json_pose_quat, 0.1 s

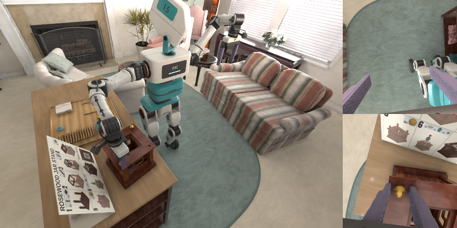R 489 -552 1015, 0 0 -100, -99 -15 0, 40. L 298 324 1266, 0 0 -100, 0 -100 0, 128. Base. Camera 939 -625 1716, -58 46 -67, 58 81 6
{"right": {"position": [0.489, -0.552, 1.015], "rotation": [0.003, 0.757, -0.653, 0.000], "gripper": 0.040}, "left": {"position": [0.298, 0.324, 1.266], "rotation": [0.000, 1.000, 0.000, 0.000], "gripper": 0.128}, "base": [0.000, 0.000, 0.000]}

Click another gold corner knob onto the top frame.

{"right": {"position": [0.489, -0.552, 1.038], "rotation": [0.002, 0.757, -0.653, 0.001]}}
